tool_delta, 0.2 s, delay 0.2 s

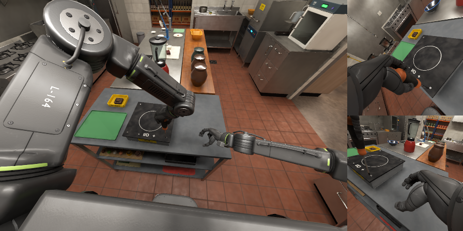R 152 550 274, -52 85 -5, -11 -1 99, 44, tips 13 11 105, 20 68 105, 6 68 105, -8 34 55, -18 33 50. L -45 460 328, 0 100 0, 92 0 -40, 25, tips 13 -19 104, 20 -57 106, 5 -58 105, -9 -36 47, -18 -35 43. Base. Head 6 51. Camera 722, 0 78 62, 100 0 0

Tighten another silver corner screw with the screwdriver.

R500500500500500500500t500500500i500500500r500500499l500500500 L507502503500500500485t501480494i499509498m500510497r500500500l500500500 B500500500
